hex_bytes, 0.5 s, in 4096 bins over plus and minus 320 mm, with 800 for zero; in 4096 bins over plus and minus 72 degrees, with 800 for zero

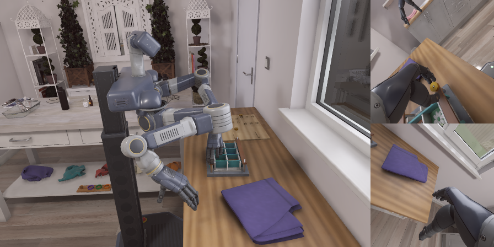R -56 553 649, 0 100 0, 99 0 -14, 96, tips 15 -12 123, 21 106 124, 4 106 125, -13 107 122, -28 104 102. L 94 661 1068, 0 100 -4, 18 4 98, 32, tips 15 -23 124, 23 -70 125, 6 -70 125, -10 -40 66, -21 -39 60. Base. Camera 755, -2 40 92, 100 5 0

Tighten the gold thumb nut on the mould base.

8008008008008008000008008008008008008008008008008008008008008008007FE7F780980081BA60EC58047C57F77FD8177FE8008217FA800800800800800800800800800
